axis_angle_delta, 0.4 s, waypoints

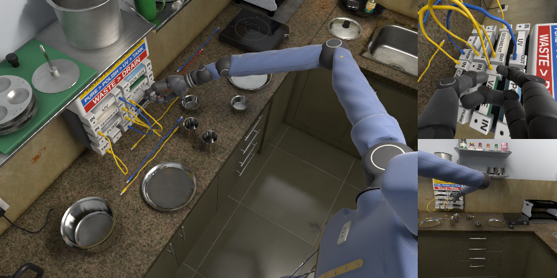R 966 -533 288, 82 44 -37, 35 15 93, 0, tips 0 -10 169, 15 28 178, -15 -26 119. Base. Camera 414 370 1502, 17 -53 -83, -95 -30 0

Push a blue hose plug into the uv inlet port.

position: -6.8 -4.3 -1.4; rotation: -0.20 0.97 -0.09 9.7; thumb: 0.0 0.0 0.0; index: 0.0 0.0 0.0; middle: 0.0 0.0 0.1
base: 0.0 0.0 0.1
